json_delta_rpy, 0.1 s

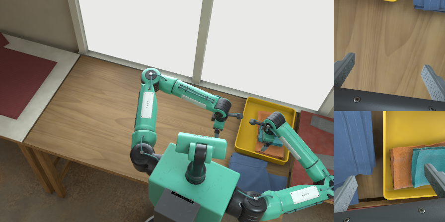R 532 -195 210, 13 6 -99, 93 33 15, 107. L 491 31 212, 15 -3 -99, -98 -14 -15, 106. Base. Camera -589 -156 1780, 54 25 -81, 45 -89 3

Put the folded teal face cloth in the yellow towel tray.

{"right": {"position": {"x": -8.5, "y": 12.3, "z": 1.8}, "rotation": {"roll": -0.2, "pitch": 0.1, "yaw": 0.5}, "grip": 0.98}, "left": {"position": {"x": -8.6, "y": 16.3, "z": 1.7}, "rotation": {"roll": 0.3, "pitch": 0.1, "yaw": -0.2}, "grip": 0.98}}
